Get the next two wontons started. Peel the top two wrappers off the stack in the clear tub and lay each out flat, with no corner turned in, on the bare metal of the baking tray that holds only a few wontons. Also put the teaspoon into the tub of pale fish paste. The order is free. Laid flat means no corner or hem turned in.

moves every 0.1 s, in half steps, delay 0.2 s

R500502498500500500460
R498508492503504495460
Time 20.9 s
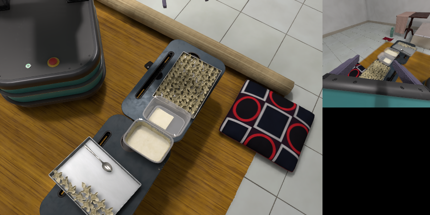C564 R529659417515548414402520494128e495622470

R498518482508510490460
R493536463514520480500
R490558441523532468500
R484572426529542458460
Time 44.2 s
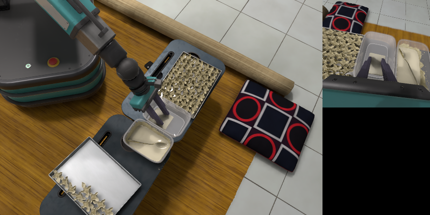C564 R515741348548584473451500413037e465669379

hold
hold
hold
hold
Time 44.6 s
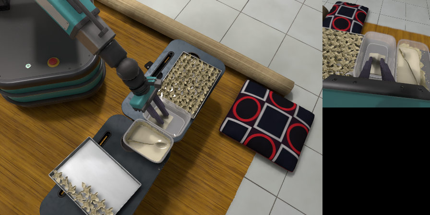C564 R515741348548584473451500413029e465669379

hold
hold
hold
hold
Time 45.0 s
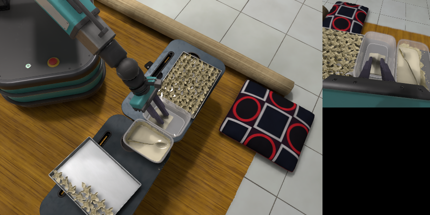C564 R515741348548584473451500413029e465669379

hold
hold
hold
hold
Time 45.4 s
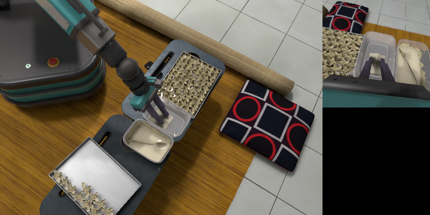C564 R515741348548584473451500413029e465669379

hold
hold
hold
hold
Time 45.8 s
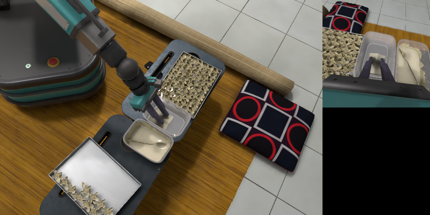C564 R515741348548584473451500413029e465669379

hold
hold
hold
hold
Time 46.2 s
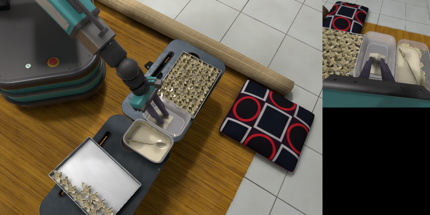C564 R515741348548584473451500413029e465669379

hold
hold
hold
hold
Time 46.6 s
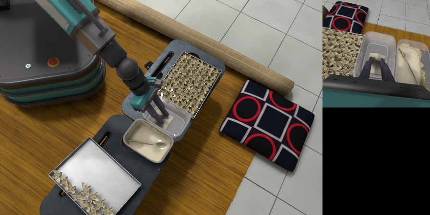C564 R515741348548584473451500413029e465669379

hold
hold
hold
hold
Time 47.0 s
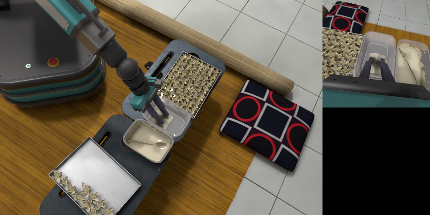C564 R515741348548584473451500413029e465669379

hold
hold
hold
hold
